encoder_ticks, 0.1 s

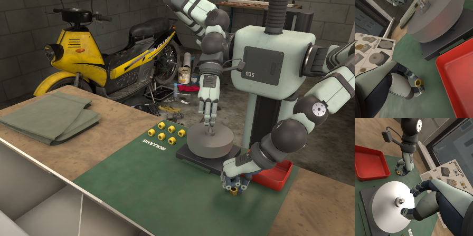R joints 135 16 65 104 53 -5 -23, 506 0 134, 1 -2 -100, 91 42 0, 42, tips 13 12 104, 20 66 105, 5 67 105, -9 34 55. L joints 119 23 34 74 7 -37 -76, 607 130 21, 0 0 -100, -42 91 0, 10, tips 13 -23 104, 13 -54 106, 6 -37 54, -9 -36 47. Torso joints 631. Base. Camera 1122 312 519, -72 -49 -49, -57 82 1
3581,2229,2793,3231,2647,1997,1785,42,13,12,104,20,66,105,5,67,105,-9,34,55,3401,2313,2437,2894,2130,1630,1178,10,13,-23,104,13,-54,106,6,-37,54,-9,-36,47,631,0,0,2048

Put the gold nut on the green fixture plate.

3581,2229,2793,3232,2647,1996,1785,42,13,12,104,20,66,105,5,67,105,-9,34,55,3430,2317,2437,2903,2140,1615,1188,18,13,-17,104,13,-60,106,6,-37,58,-9,-35,51,632,0,0,2048
